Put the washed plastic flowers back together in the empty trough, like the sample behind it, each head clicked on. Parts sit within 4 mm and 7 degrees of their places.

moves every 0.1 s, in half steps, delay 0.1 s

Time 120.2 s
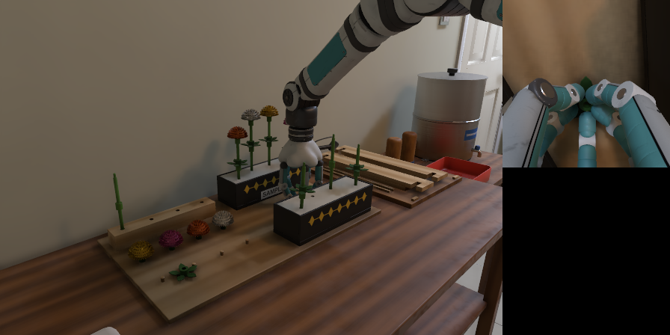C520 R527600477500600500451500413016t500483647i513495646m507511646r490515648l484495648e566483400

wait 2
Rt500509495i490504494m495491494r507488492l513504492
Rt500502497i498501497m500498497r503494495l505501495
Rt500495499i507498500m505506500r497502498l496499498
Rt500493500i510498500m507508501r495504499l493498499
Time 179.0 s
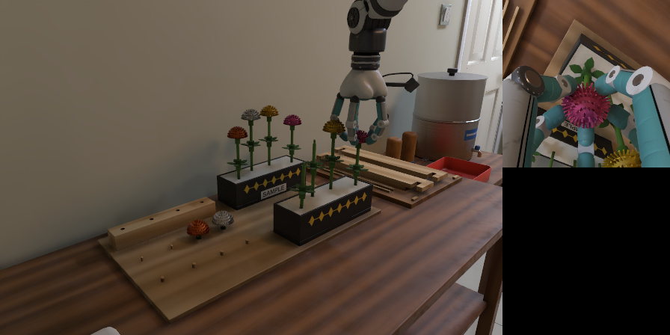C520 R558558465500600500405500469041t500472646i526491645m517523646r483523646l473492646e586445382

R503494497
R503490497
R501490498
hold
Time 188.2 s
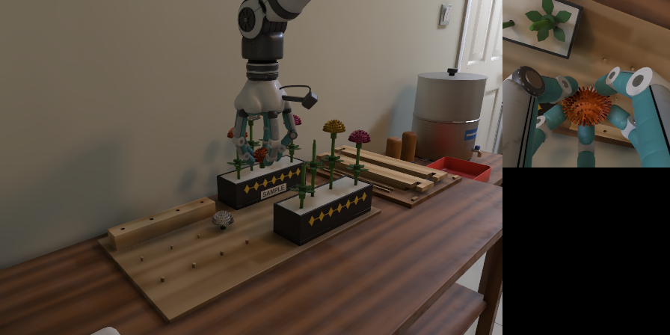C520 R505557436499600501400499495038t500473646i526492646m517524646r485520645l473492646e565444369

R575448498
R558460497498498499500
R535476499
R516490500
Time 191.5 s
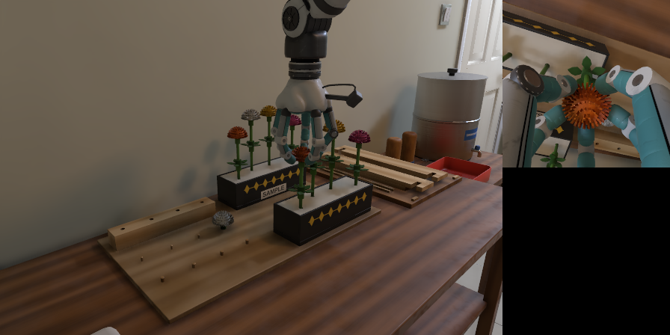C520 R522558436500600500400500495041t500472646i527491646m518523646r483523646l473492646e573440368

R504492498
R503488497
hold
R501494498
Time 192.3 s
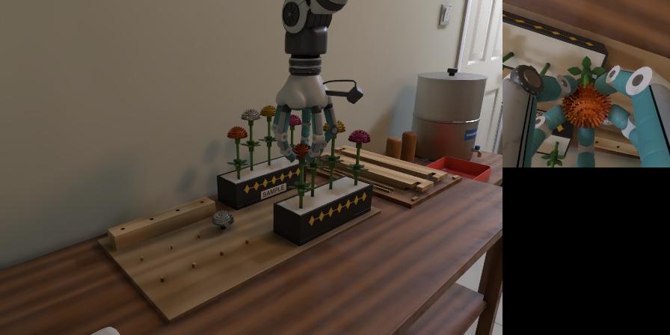C520 R522557436500600500400500495041t500472646i527491646m518523646r483523646l473492646e573439367

R501506498t500512495i484505493m489486493r510487493l517505492
R501504498t500510496i487505494m491488494r508489494l514504494
Rt500508497i489504495m493490495r507491496l512503495
Rt500507497i490503496m493491496r506492496l510502496
Ri491503496m494492496r505493496l509502496
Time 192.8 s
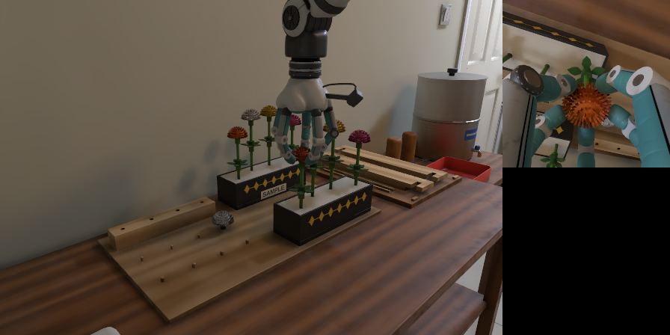C520 R522558436500600500400500495043t500471646i528491646m518524647r483523646l472492646e573439368

Rt500506498i492503497r505494497
Rt500505498i494502497m496495497r504495498l506502497
Rt500502499i498501499m499498499r501498499l502501499
Rt500499500i500499500m500500501r500500501l500500501
Rm500501500r500501500l500499500
Rt500499500i501500500l499500500
Rt500499500i501500500m501501500r500501500
Rt500497500i503499500m502502500r498502500l497499500
Rt500496500i504499500m503503500r497504500l496498500
Rm502502500r498503500
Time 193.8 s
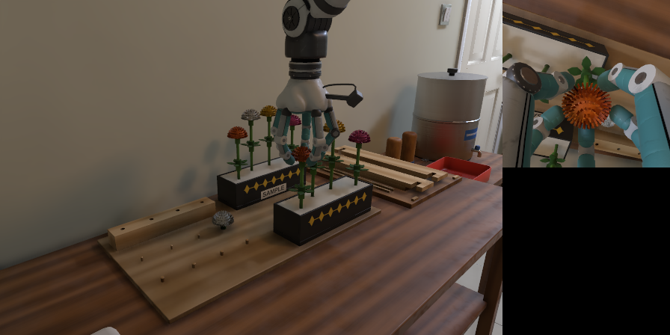C520 R522558436500600500400500495049t500468647i531490647m520527647r481526646l469491647e573439368

Rm500501500
hold
hold
R501468498t500502499i497501499m498498499r501498499l503501499
R500440500t500505499i493502498m496494498r504495498l507502498
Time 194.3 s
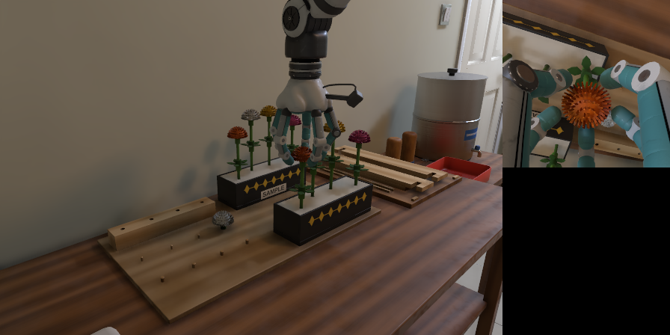C520 R522558436500600500400500495054t500465647i533489647m521528647r480528646l466490647e573439368

R490432502t500501500i499501500m499499500r500499500l502500500
R476444506t500503499i496502499m497496499r503496499l505501499
R453474512t500498501i503499501m502502501r499502501l498499501
R433508517500502500500i502499501
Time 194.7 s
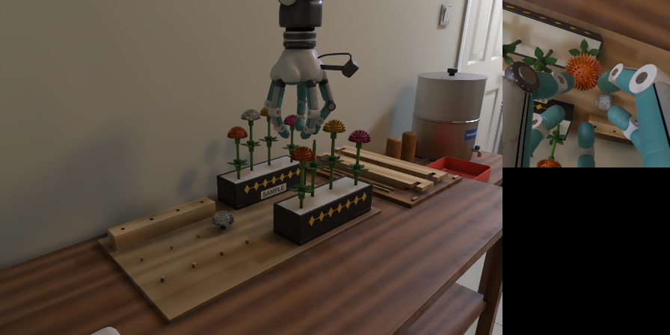C520 R518545437500600500400500495046t500469646i529491646m518525646r482525645l471491646e574437364

R425536520500504500500
R425554520m501501500
R428564520500502500500
R432568518
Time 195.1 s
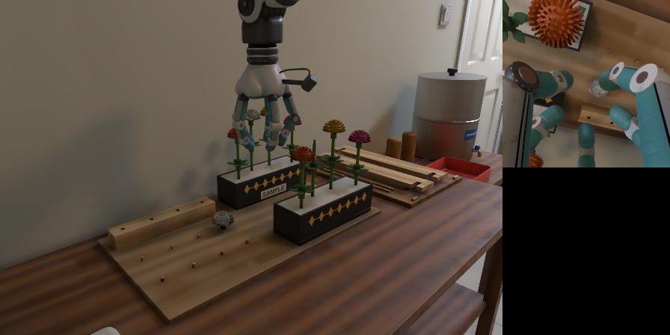C520 R501554441501600500400501497050t500467647i531490647m520527646r481527646l469490647e564446371

R435574518502502501500
R439578516
R446580514500504503500
R456580512
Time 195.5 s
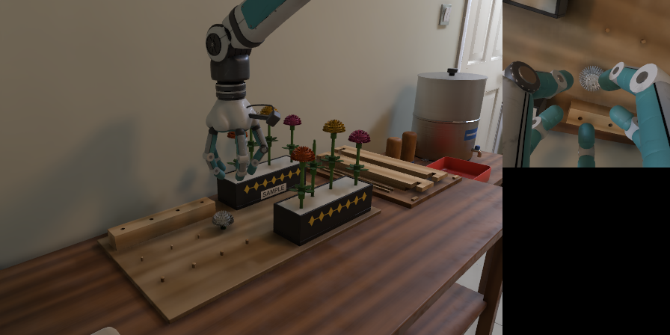C520 R486571445501600499400501499051t500467647i531490647m520527646r481527646l469490647e552463379

R472570508
R486554504
R497528500
R501506498502500501500
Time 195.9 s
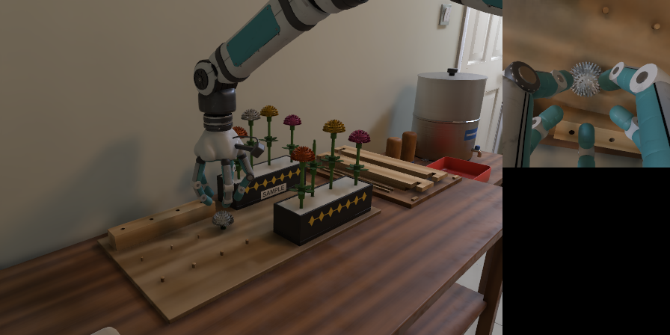C520 R480585447500600499400500500051t500467647i531490647m520527646r481527646l469490647e546477383

hold
hold
R503522500
R503544500
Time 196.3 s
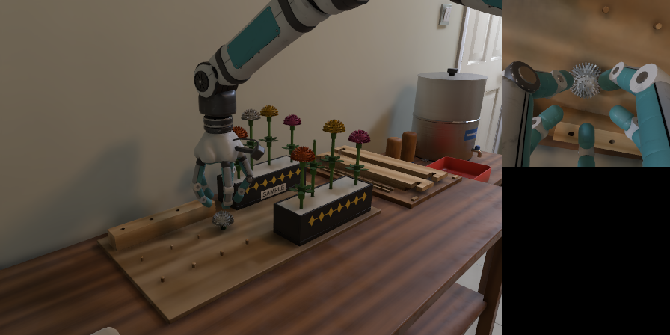C520 R480586447500600500400500500051t500467647i531490647m520527646r481527646l469490647e546477383

R501548498
R501538498
R501528498
R503518500
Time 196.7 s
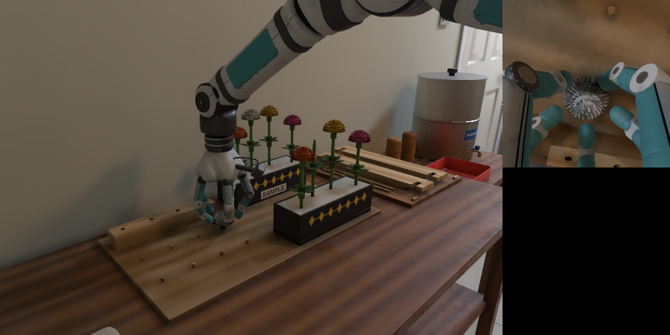C520 R480596447500600500400500500051t500467647i531490647m520527646r481527646l469490647e544483384

R503506500
hold
R501498498
hold
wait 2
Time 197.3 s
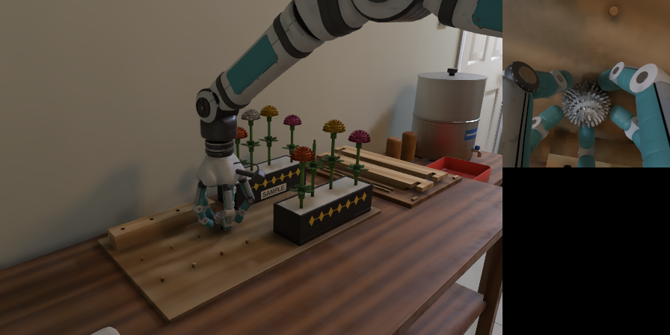C520 R480598447500600500400500500051t500467647i531490647m520527646r481527646l469490647e544485384

Rt500504500i496501500m498498500r501498500l504501500
Rt500506500i495502500m497497500r502496500l505502500
Rt500506500i495502500m497497500l505502500
Rt500501499i499500499m497496500r502496500l500500499
Rt500503499i497501499m499498500r501499500l503501499
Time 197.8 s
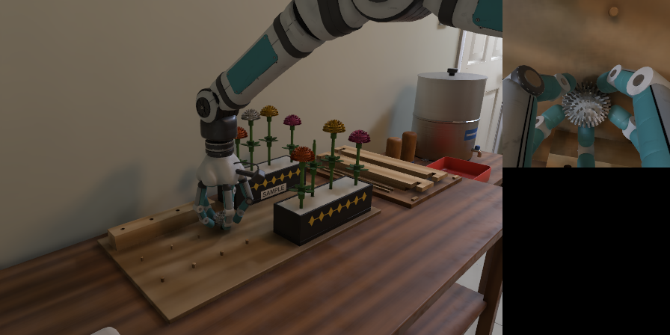C520 R480598447500600500400500500045t500470648i529491647m518525647r482524647l471491647e544485384

Rt500506498i492502497m497495498r503496498l508502497
Rt500510496i488504495m494491495r506492495l513504495
Rt500510496i486504494m493489494r507490495l514504494
R503484500
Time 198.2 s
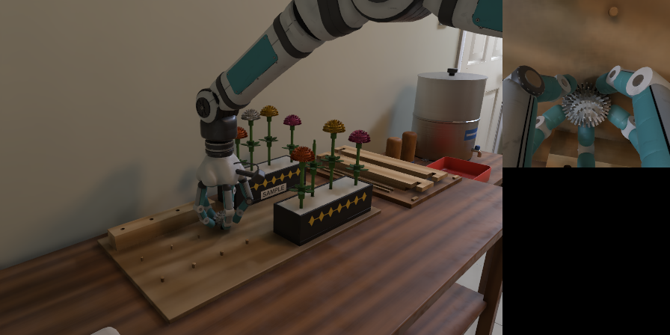C520 R480598447500600500400500500041t500472647i527491646m517524646r483523646l472492647e544485384

R503460500i488504495r506492496
R513434500r505493497
R531418500
R548410502500498500500
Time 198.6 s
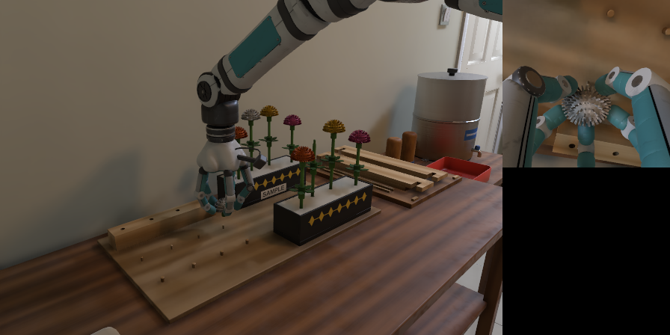C520 R482588447500600500400500500038t500473646i526492646m517524646r485521645l473492646e546479383

R557410504
R563414503
R568418503498498499500
R571420503m494490495r503496497l513502495
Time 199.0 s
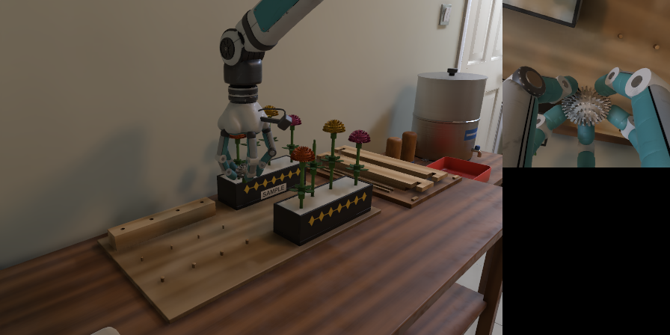C520 R495569448499600500400499499038t500473646i526492646m517524646r485520645l473492646e555462380

R573422504500498500500
R573422504501496498500
R576424504
R578428504498498499500
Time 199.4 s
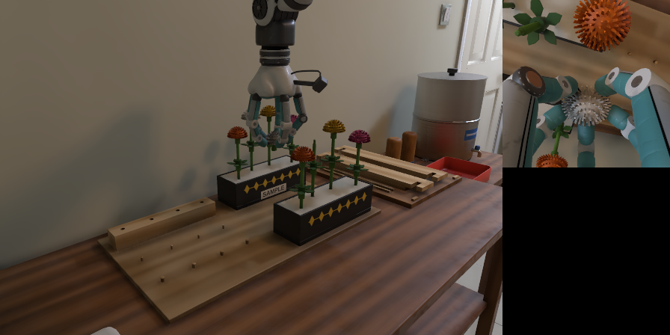C520 R511551449500600501400500496038t500473646i526492646m517523646r485520644l473492646e566448375

R578430504
R571444503
R558466502
R538484501
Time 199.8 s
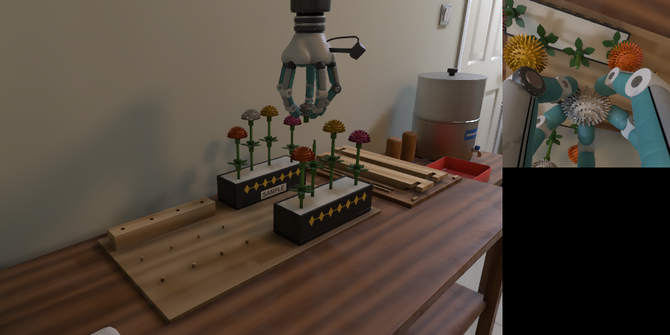C520 R527538450500600500400500495037t500473646i526492646m517523646r485520644l473492646e576439370

R516496500500498500500
R503498500
R501498498i489502495m494489495r502497499
hold
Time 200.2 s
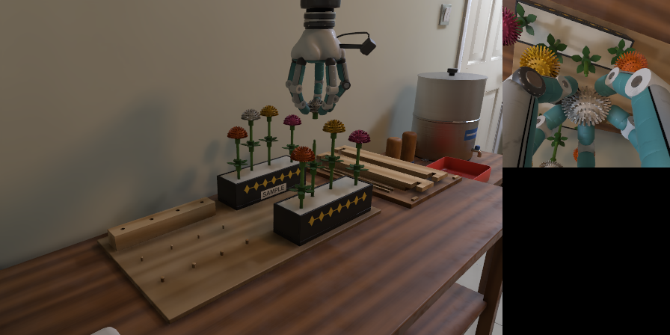C520 R530537451500600500400500495037t500473646i526492646m517523646r485520644l473492646e579437369

hold
R501520498
R501540498
R501542498
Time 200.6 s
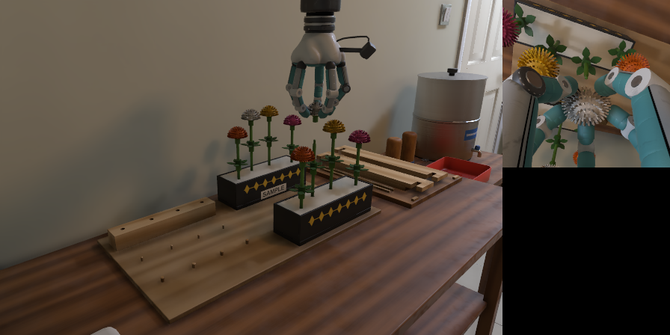C520 R530540450500600500400500495038t500473646i525492646m517523646r485520645l473492646e578438369

R504532498
R504522498
R501516498
R501512498
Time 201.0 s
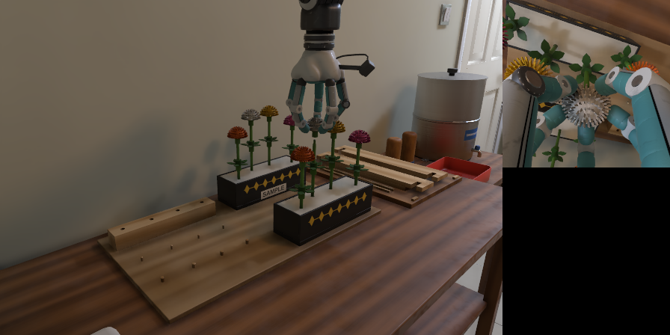C520 R531547451500600500400500495039t500472647i526491646m517524646r485521645l473492647e577440371

R501510498
Rt500509496m495488495r503495498l514501494
R501500498
hold
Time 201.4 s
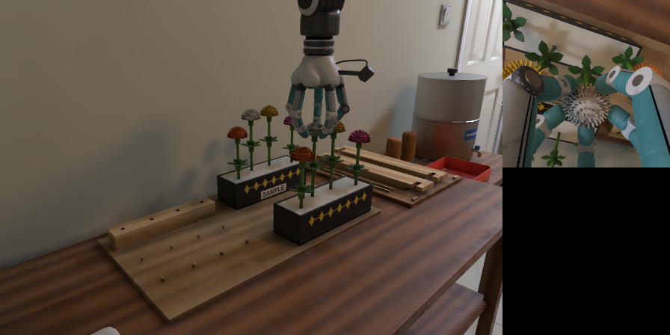C520 R530549451500600500400500495041t500472647i527491646m517524646r484522646l472491647e577440372

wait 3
R503498497
Ri488504495r505493497
hold
hold
R501502498t500516493i480506491m489482490r510485492l522503490
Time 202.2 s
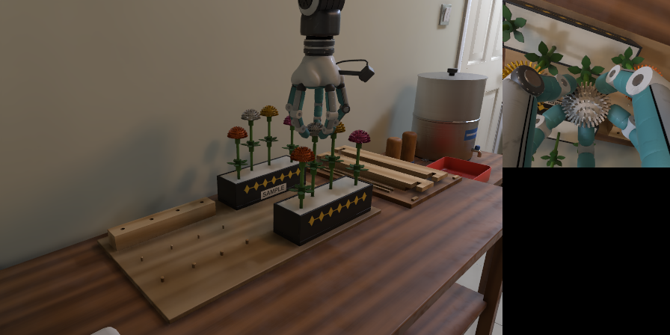C520 R530549450500600500400500495042t500471647i527491646m518524646r483523646l472491647e577440372

R501508498t500522489i472509484m484475484r515478486l530506483
R501510498t500523488i471509483m484475483r515478485l531506482
R501510498
R501514498i471510484
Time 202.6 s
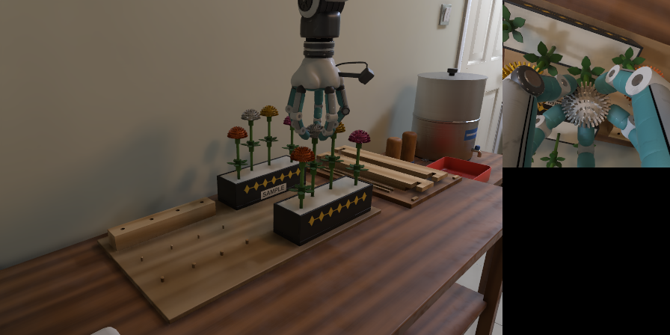C520 R530550450500600500400500495040t500472647i527490646m517523646r484522645l473491646e577440372

R501518498498500499500
R503520497
R503524497i471510483m483477485r516478485l529510483
hold
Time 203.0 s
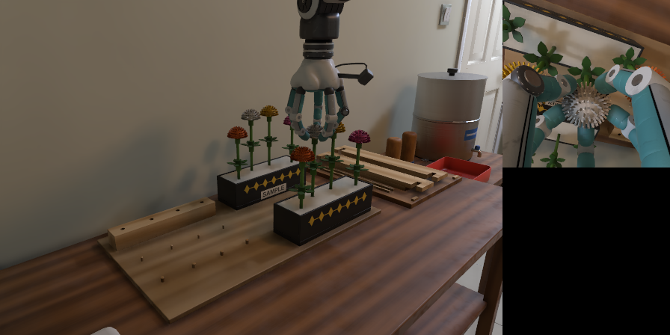C520 R530551451500600500400500495040t500472647i527490646m517523645r484522645l473491646e576441373

hold
R503516497
R503510497
R503504497
R503498497
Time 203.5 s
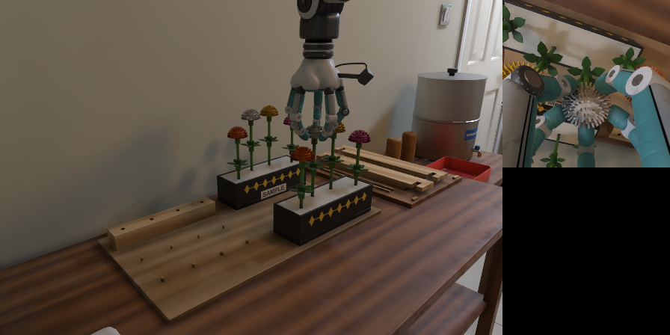C520 R530551451500600500400500495040t500472646i527491646m517523646r484522645l473492646e576441373

R503492497
R503488497
hold
hold
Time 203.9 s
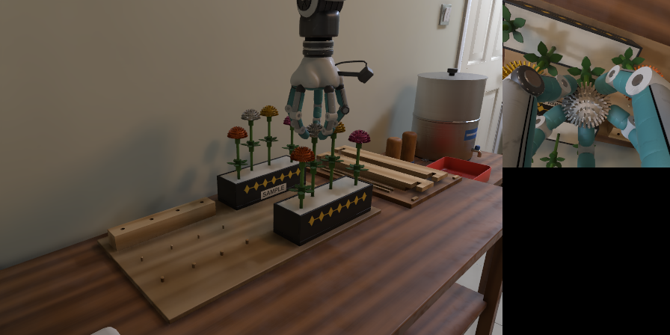C520 R530550450500600500400500495040t500472646i527491646m517523646r484523645l473492646e577440372

hold
R501500498t500520491i474509486m485479487r514480488l526508486
R501504498t500516493i479507490m488484491r511484492l521506490
R501504498t500513495i483506492m491487493r509488494l517505492
R503502500t500511496i486505494m492489495r507490495l515504494
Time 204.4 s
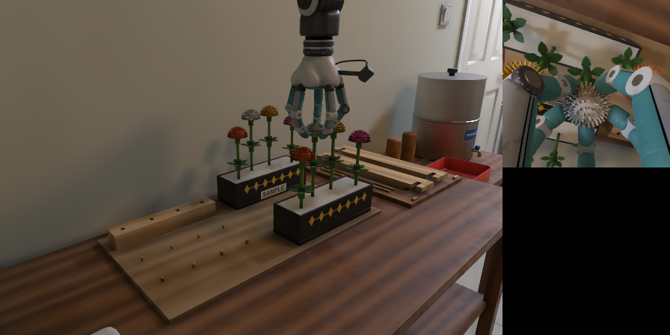C520 R530550450500600500400500495041t500472647i527491646m517524646r483523646l473492646e577440372

Rt500509496i488505495m493491495r506491496l513503495
R501500498t500508497i489504496m494492496r505493497l511503496
Ri490503496m495492496l510503496
Rt500507497i491503496m496493497r504494497l509502496
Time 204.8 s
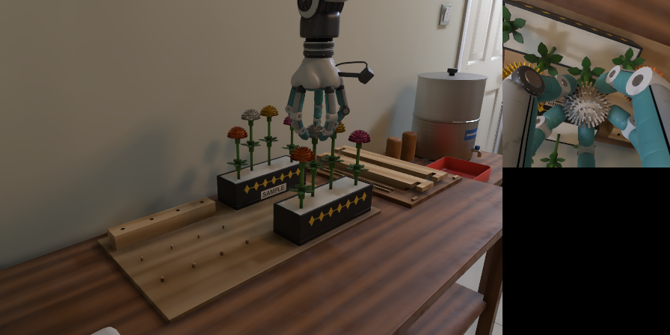C520 R530550450500600500400500495042t500472647i527491647m517524646r483523646l472492647e576441372

Rt500505498i493502497m497495498r503495498l507502497
Rt500502499i498501499m499498499r501498499l502500499
Rt500499500i501500500m499500500r500499500l500500501
Rm500501500r499500500l499500500
Rt500499500r500501500
Ri501500500m501501500r499501500
Rt500497500i503499500m502502500r498503500l497499500
Rt500495500i505498500m504504500r497505500l495498500
Ri504499500m503503500r497504500
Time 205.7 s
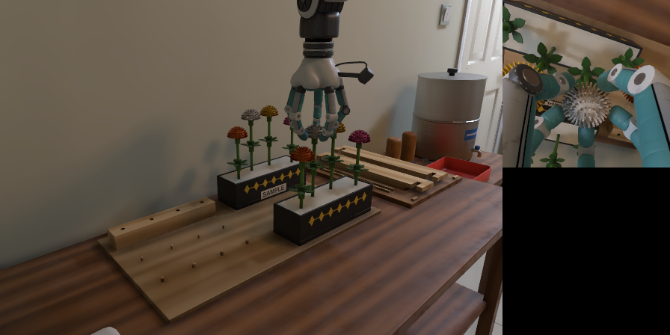C520 R530550450500600500400500495048t500469647i530490647m519527647r481526646l470491647e576441372

Rm501501500r499501501l498498500
hold
Rr500499500
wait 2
R501466498t500498500i502499500m501502500r499502500l498499500
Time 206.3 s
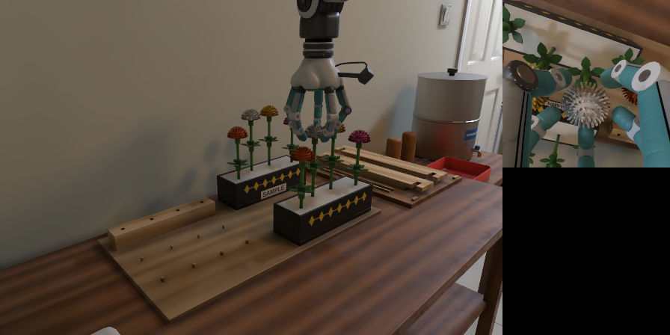C520 R530551450500600500400500495055t500464647i534489647m521529647r479528647l466489647e576441373

R503436497t500494499i505498499m503505500r497505500l495498499
R508420494500506500500t500491500i508497500m505507500r495508500l492497500
R515420492500514500500t500490500i510497500m506508500r493509500l490497500
R527424486500520500500t500489500i511497500m507509500r493510500l489497500
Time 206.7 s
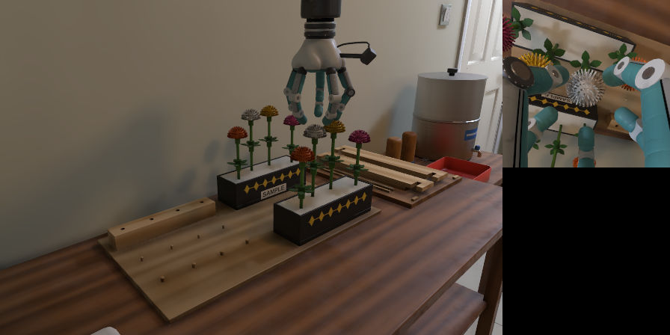C520 R531539450500600500400500496065t500459647i538487647m523533647r477532647l462487647e579437369

R542432478500524500500t500489500i512497500m507509500r493510500l488497500
R551440470500526500500t500489500i512496500m507510500r493509500l488496500
R557448467500526500500t500489500i511496500m507510500r493509500l489496500
R554460470500522500500t500489500i511496500m507510500r493509500l489496500
